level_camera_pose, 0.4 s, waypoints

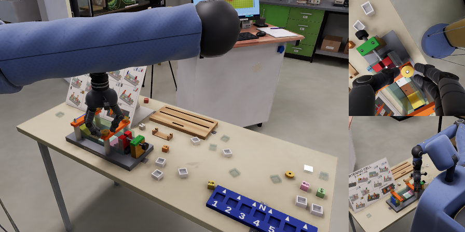R -256 587 835, -3 100 0, -92 -3 -39, 32, tips 0 -28 176, 15 26 178, -15 27 178. Base. Camera 727, 1 53 85, 100 -2 0
R436647459497600500408497461032t500500500i500500500m500500500 B500500500

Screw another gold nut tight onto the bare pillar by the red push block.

R436647459498600498461498408031t500501500i500499500
